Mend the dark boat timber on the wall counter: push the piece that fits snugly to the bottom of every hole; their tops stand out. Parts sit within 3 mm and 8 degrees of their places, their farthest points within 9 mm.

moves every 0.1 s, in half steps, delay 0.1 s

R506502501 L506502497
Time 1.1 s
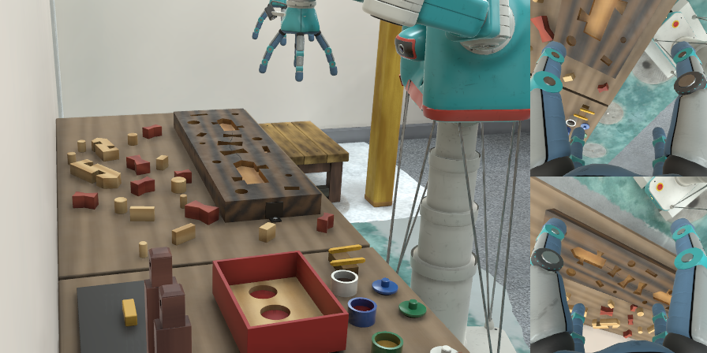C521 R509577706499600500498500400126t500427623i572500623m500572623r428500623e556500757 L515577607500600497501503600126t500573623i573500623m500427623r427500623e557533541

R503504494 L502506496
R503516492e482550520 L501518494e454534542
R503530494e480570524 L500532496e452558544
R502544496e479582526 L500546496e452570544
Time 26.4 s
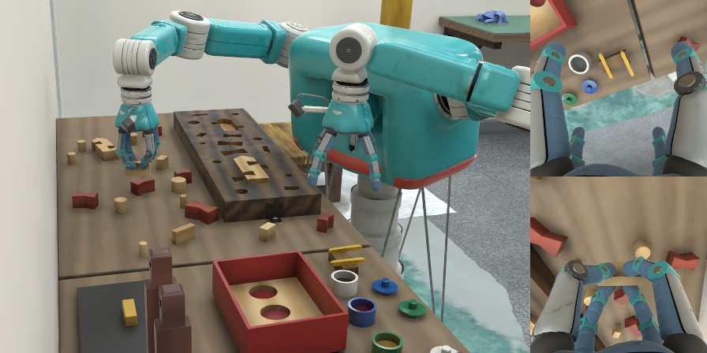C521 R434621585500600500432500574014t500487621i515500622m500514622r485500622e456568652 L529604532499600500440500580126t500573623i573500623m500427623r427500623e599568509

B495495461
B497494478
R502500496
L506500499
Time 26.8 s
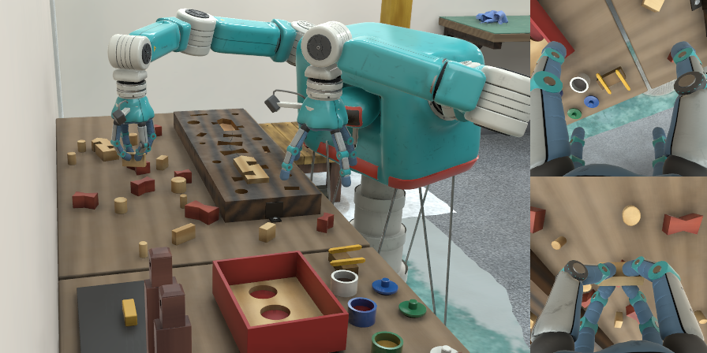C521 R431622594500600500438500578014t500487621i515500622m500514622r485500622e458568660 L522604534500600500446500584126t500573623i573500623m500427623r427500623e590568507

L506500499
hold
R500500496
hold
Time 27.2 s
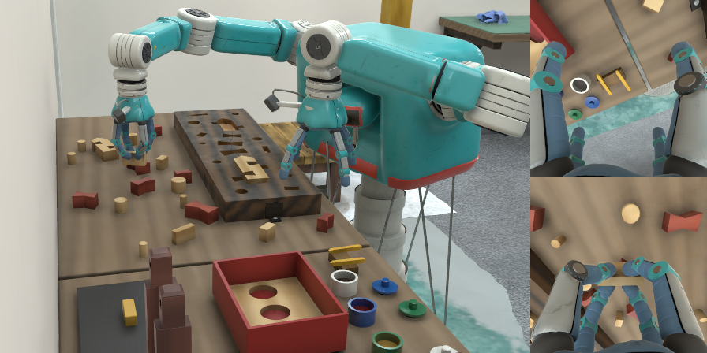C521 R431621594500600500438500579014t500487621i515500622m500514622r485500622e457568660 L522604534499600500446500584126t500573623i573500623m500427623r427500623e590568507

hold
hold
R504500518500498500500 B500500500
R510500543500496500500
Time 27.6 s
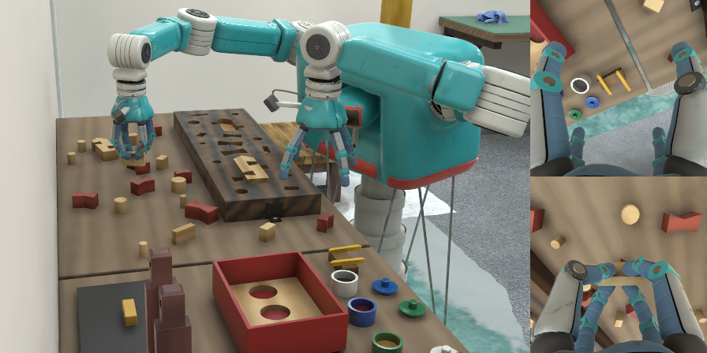C521 R431621595500600500438500578014t500487621i515500622m500514622r485500622e456568661 L522604534499600500446500584126t500573623i573500623m500427623r427500623e590568507

R512500569500492500500t500528479m500460461
R518498588500490500500
R521496600500490500500
R520500608500488500500
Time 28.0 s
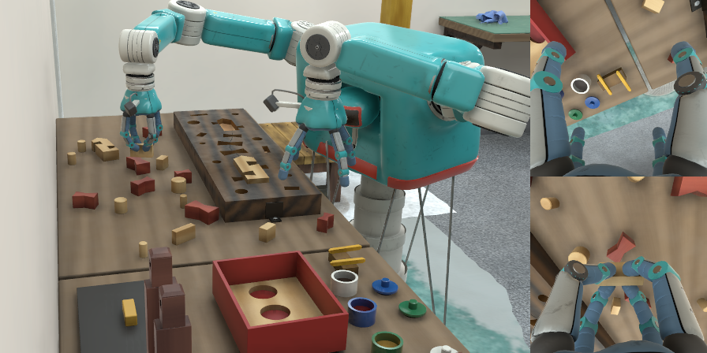C521 R433621614499600500433500574014t500487621i515500622m500514622r485500622e448565682 L522604534499600500446500584126t500573623i573500623m500427623r427500623e590568507

R522502611500488500500
R524500611500488498500
R524500611502488498500
R524500609502488498500
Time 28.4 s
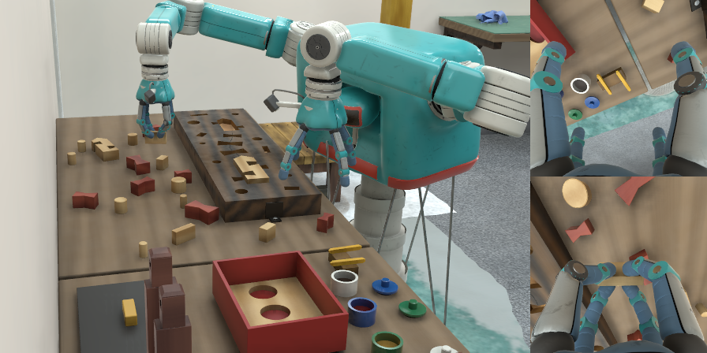C521 R437621638499600500427500568014t500487621i515500622m500514622r485500622e447563707 L522604534499600500446500584126t500573623i573500623m500427623r427500623e590568507

R524498609500488498500
R524498609500486500500
R522500611500488500500e549490621
R522500611502488498500e559488618
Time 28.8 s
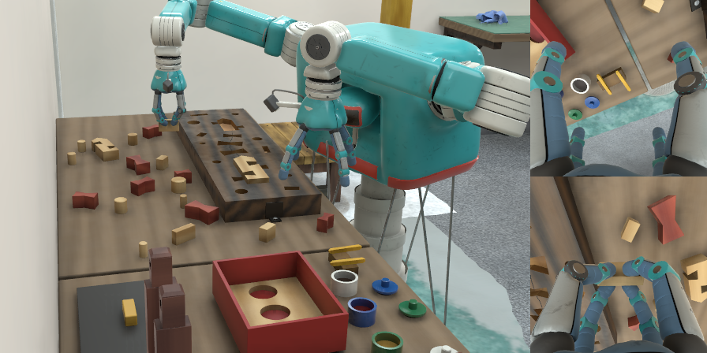C521 R442621662499600499421500561014t500487621i515500622m500514622r485500622e454561731 L522604534500600500446500584126t500573623i573500623m500427623r427500623e590568507

R522500609502488498500
R522500609500488500500
R522500609500488500500
R522498611500488500500
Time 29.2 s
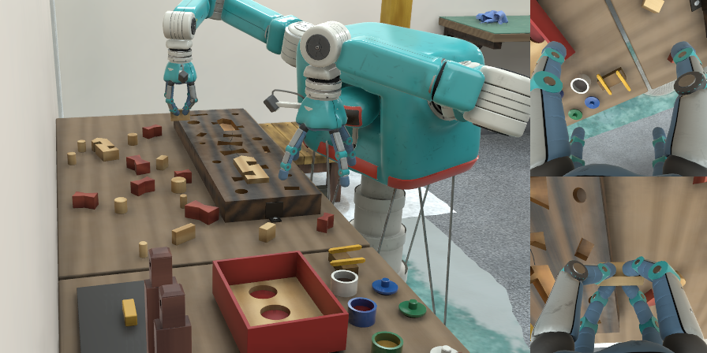C521 R446621686499600499416500554014t500487621i515500622m500514622r485500622e469559753 L522604534500600500446500584126t500573623i573500623m500427623r427500623e590568507

R522498611502488498500
R522500609502488498500
R522500609500488500500t500527480i461501463
R520500606500490500500e614498551
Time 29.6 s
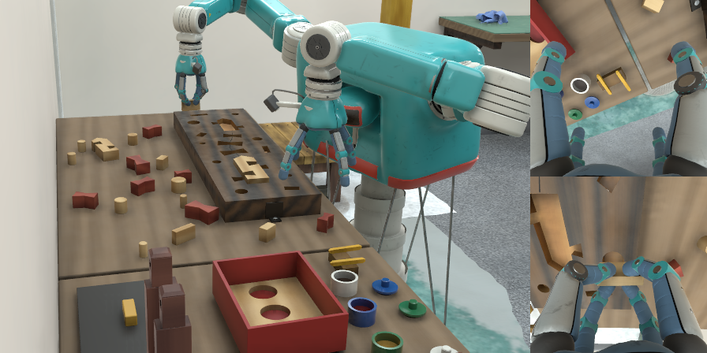C521 R450621710500600499411500546014t500487621i515500622m500514622r486500622e491556768 L522604534500600500446500584126t500573623i573500623m500427623r427500623e590568507

R518504590500490500500
R514510570500492500500
R510514543
R506514521502498500500
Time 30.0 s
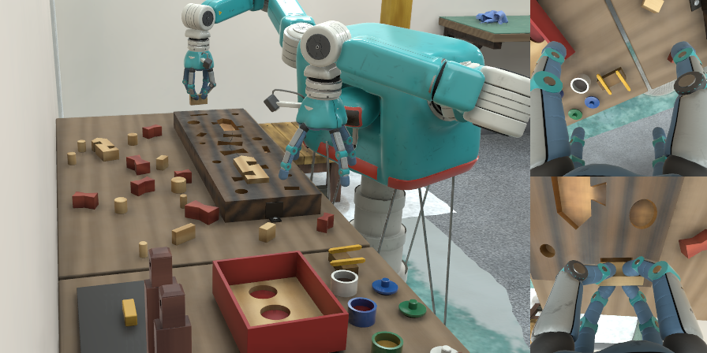C521 R453623726500600499409500541015t500487621i515500622m500514622r486500622e506556773 L522604534499600500446500584126t500573623i573500623m500427623r427500623e590568507

R503508506
hold
hold
R497520492516500501500
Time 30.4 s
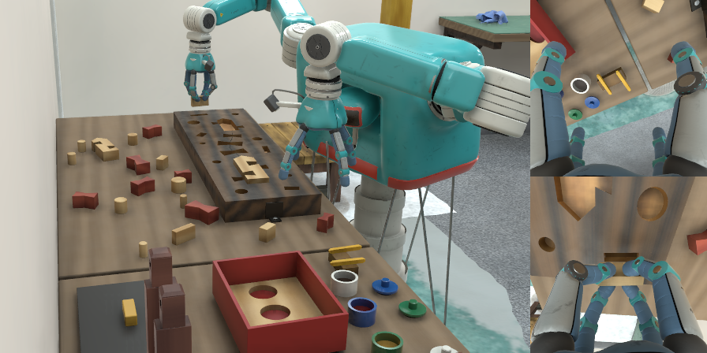C521 R453624727500600500408500540015t500487621i515500622m500514622r486500622e507556773 L522604534499600500446500584126t500573623i573500623m500427623r427500623e590568507

R493540489528498503500
R495536491522498502500
R500520496
R502508496
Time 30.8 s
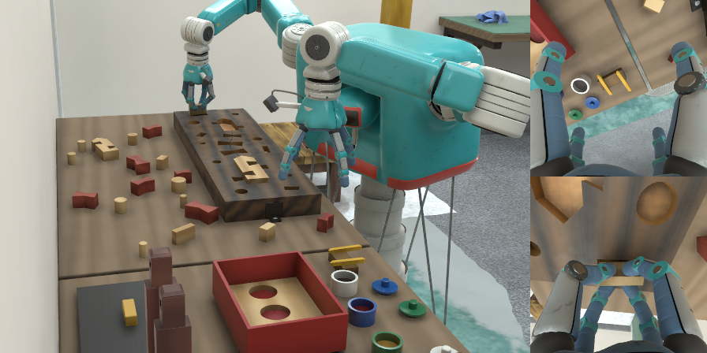C521 R451631727498599514408493539015t500487621i515500622m500514622r486500622e498556770 L522604534499600500446500584126t500573623i573500623m500427623r427500623e590568507

R501506492
R499506492496500500500
R499508492492500499500
R499510494486500499500
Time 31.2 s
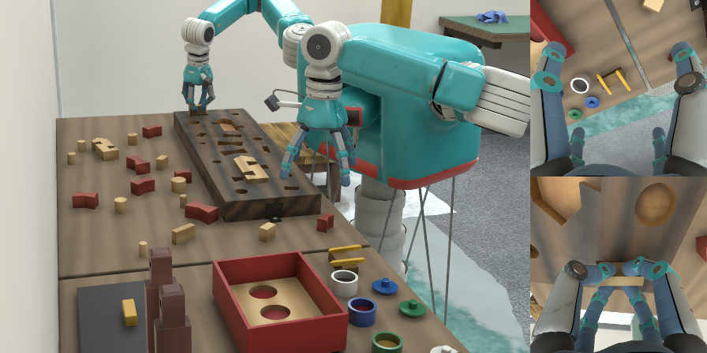C521 R451631726497599512408493540015t500487621i515500622m500514622r485500622e498556770 L522604534499600500446500584126t500573623i573500623m500427623r427500623e590568507

R500512496484500501500
R502512502484500501500
R504514504488500501500
R504518504492500499500t500526481i461501463m500460460r539501462
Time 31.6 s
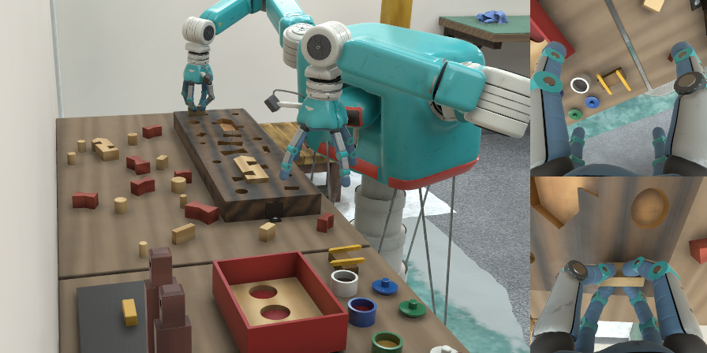C521 R451632726496600502408496540014t500487621i515500622m500515622r486500622e503556772 L522604534499600500446500584126t500573623i573500623m500427623r427500623e590568507

R506522505t500528478i461500464m500460462r539500463
hold
hold
L500500500
hold
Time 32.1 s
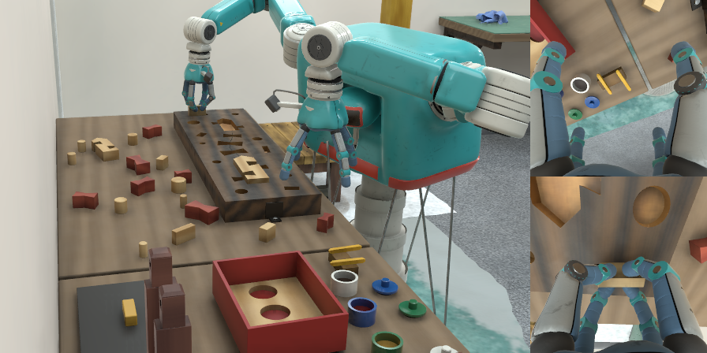C521 R451632727496600500408496540014t500487621i514500622m500515622r485500622e504555772 L522604534499600500446500584126t500573623i573500623m500427623r427500623e590568507

R502518500
R502502498
R502484496
R501470494e508506505
R503466494
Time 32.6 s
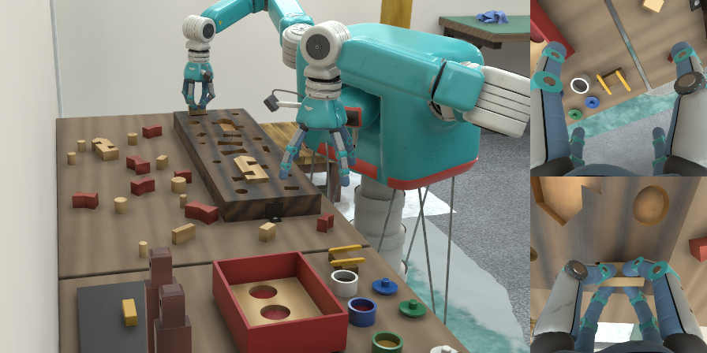C521 R451629726497600500408497540014t500487621i514500622m500515622r485500622e505556772 L522604534499600500446500584126t500573623i573500623m500427623r427500623e590568507

R502480496
hold
R502498498
hold
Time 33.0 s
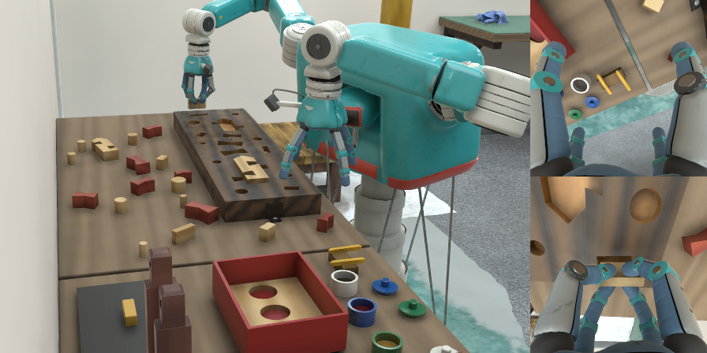C521 R451626726497600500408497540014t500487621i514500622m500515622r485500622e506556773 L522604534499600500446500584126t500573623i573500623m500427623r427500623e590568507

hold
hold
R508514505495498489500
R511528511490496481500
R509530509491496485500
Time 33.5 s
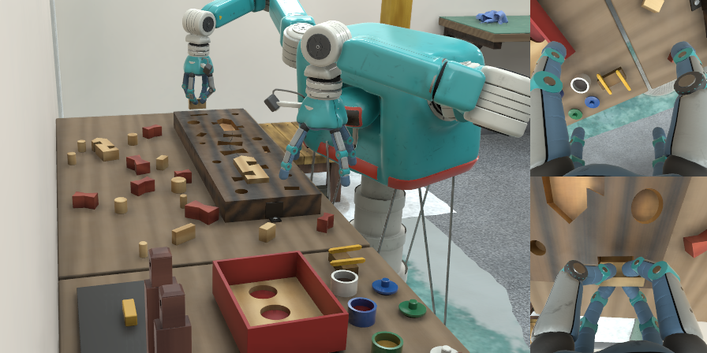C521 R452628727502600498408503539014t500487621i514500622m500515622r485500622e505556773 L522604534499600500446500584126t500573623i573500623m500427623r427500623e590568507

R504520500
R500510498
R498504500
R496504500504500502500
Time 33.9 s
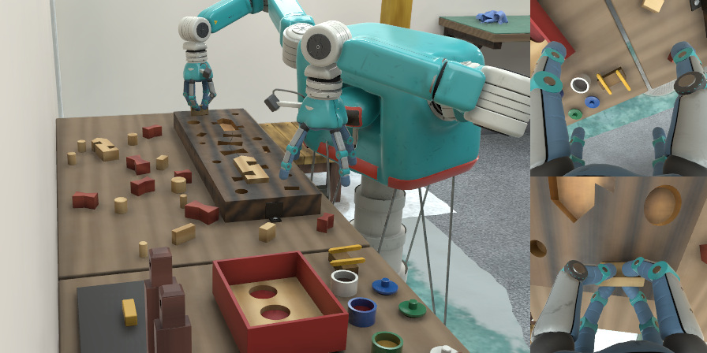C521 R452632728507600495408508538014t500487621i514500622m500515622r485500622e504556772 L522604534499600500446500584126t500573623i573500623m500427623r427500623e590568507

R496504500505500507500
R498506498509500511500
R500510498511500513500
R500512496511500513500
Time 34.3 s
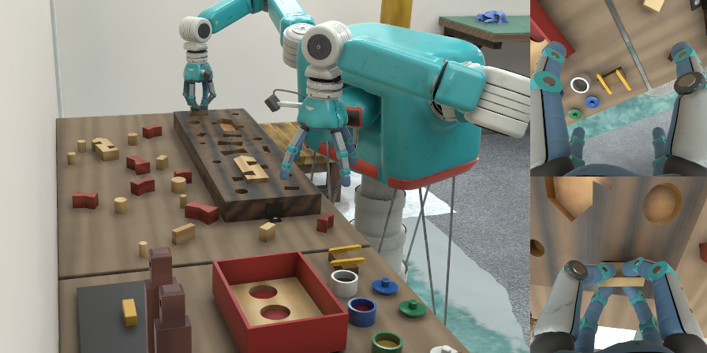C521 R452632728502600500407502538014t500487621i514500622m500515622r485500622e504556772 L522604534499600500446500584126t500573623i573500623m500427623r427500623e590568507

R502514496507500511500
R502520496503500506500
R504522498
hold
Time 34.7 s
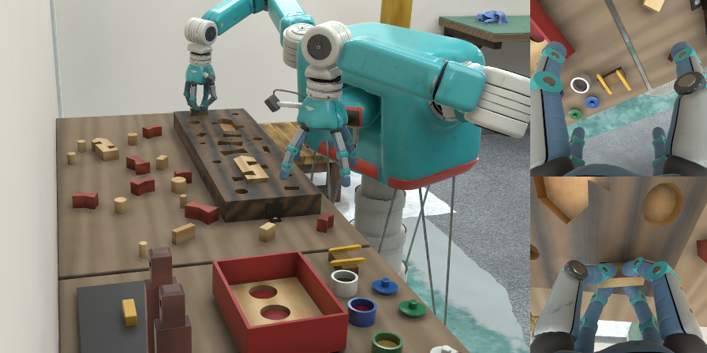C521 R452632727497600505408495538014t500487621i514500622m500515623r485500622e504555772 L522604534499600500446500584126t500573623i573500623m500427623r427500623e590568507

hold
R504526498
R502530498
R502528498
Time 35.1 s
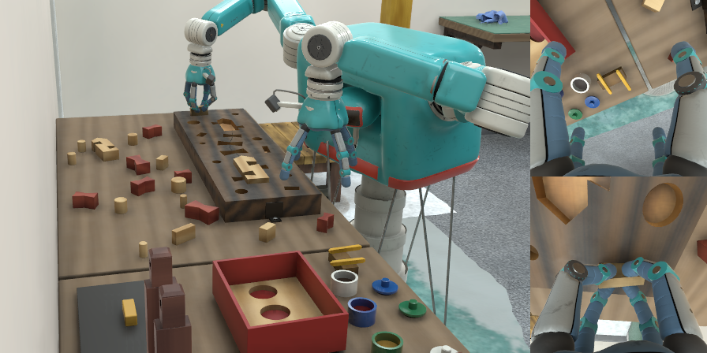C521 R452634727497600505407495538014t500488620i514500622m500515623r485500622e502555772 L522604534499600500446500584126t500573623i573500623m500427623r427500623e590568507

hold
hold
hold
R504526500
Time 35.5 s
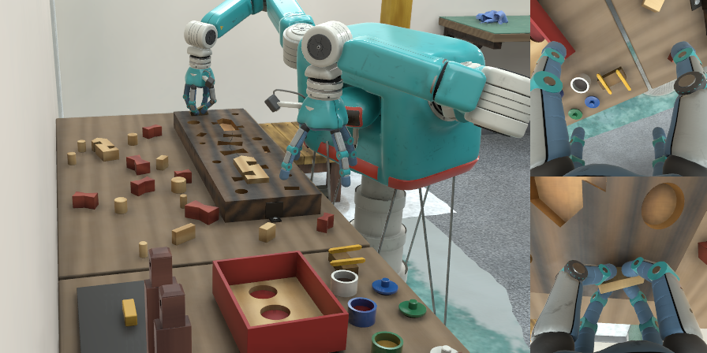C521 R452634727496600505408495538014t500488620i514500622m500515623r485500622e503555772 L522604534499600500446500584126t500573623i573500623m500427623r427500623e590568507

R506534501498500500500
R504538500
R504540500
R498504502500500500500
